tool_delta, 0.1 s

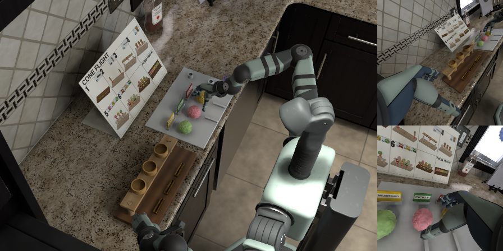R 71 1421 1215, -37 91 -17, -44 -1 90, 76, tips 13 -5 105, 18 83 106, 3 84 105, -11 84 102. L -78 1247 577, 29 91 29, 71 0 -70, 81, tips 13 10 103, 18 -89 104, 3 -90 105, -11 -90 102. Base. Camera 1506, 2 79 61, 100 -2 0

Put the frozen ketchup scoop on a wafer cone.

R499500505500500500499t500500500i500500500m500500500r500500500 L500500500500500500500 B500500500
